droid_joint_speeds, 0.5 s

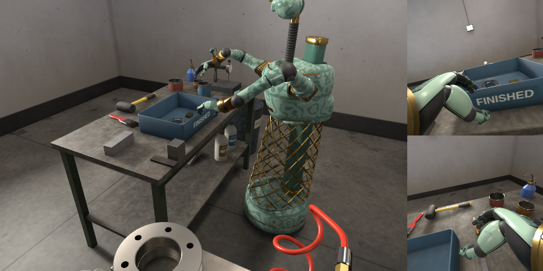R joints 147 84 56 127 62 83 -42, 423 -324 911, 69 32 -65, 24 -95 -21, 52, tips 13 8 105, 18 72 106, 3 73 105. L joints 131 25 21 91 60 -26 -81, 488 62 845, -3 -60 -80, -88 39 -26, 52, tips 13 -8 105, 18 -72 106, 4 -73 105. Torso joints 512. Camera 854 1156 1352, -26 -84 -48, -95 30 0

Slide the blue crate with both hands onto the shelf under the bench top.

[-0.34, -0.55, -0.15, -0.63, -0.01, -0.61, -0.39, 0.39, 0.000, 0.001, 0.000, 0.000, -0.001, 0.000, 0.000, -0.002, 0.000, 0.10, -0.52, -0.19, -0.29, -0.22, 0.08, 0.18, 0.38, 0.000, 0.000, 0.000, 0.000, 0.000, 0.000, 0.000, 0.002, 0.000, 0.000]
